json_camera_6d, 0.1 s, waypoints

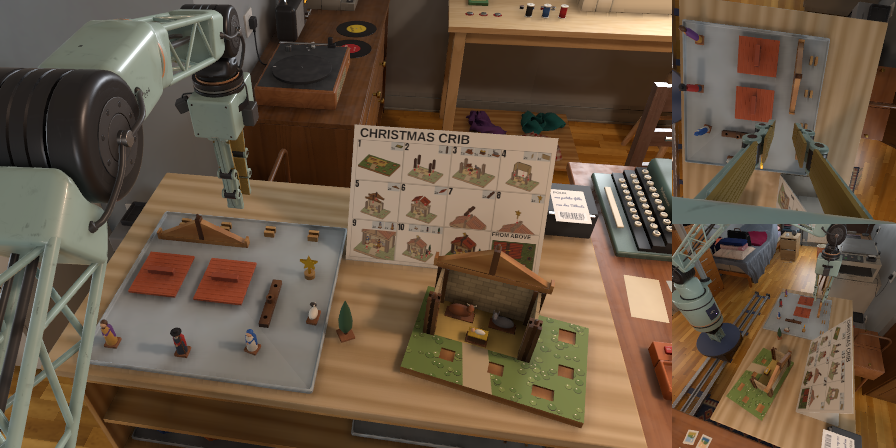R -203 -69 1129, 2 75 67, 18 -66 73, 36. Base. Camera 888, -2 -74 -67
{"arm": {"position": [-0.203, -0.069, 1.129], "rotation": [-0.984, -0.102, 0.145, 0.176, -0.659, 0.732], "gripper": 0.036}, "base": [0.000, 0.000, 0.000]}

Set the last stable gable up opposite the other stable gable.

{"arm": {"position": [-0.273, -0.073, 1.165], "rotation": [-0.986, -0.096, 0.134, 0.164, -0.661, 0.732], "gripper": 0.036}, "base": [0.000, 0.000, 0.000]}
